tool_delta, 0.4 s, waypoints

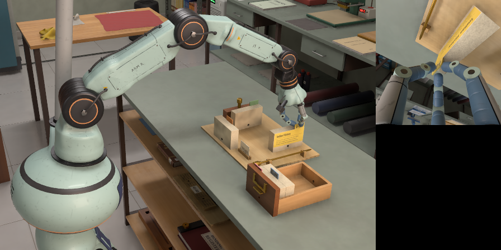R 384 789 1529, 31 95 8, -43 7 90, 14, tips 0 -14 146, 12 8 146, -14 8 146. Base. Camera 898, 0 47 89, 100 0 0

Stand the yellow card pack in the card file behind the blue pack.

R502500505500500502488t500506500i494496500m506496500 B500500500
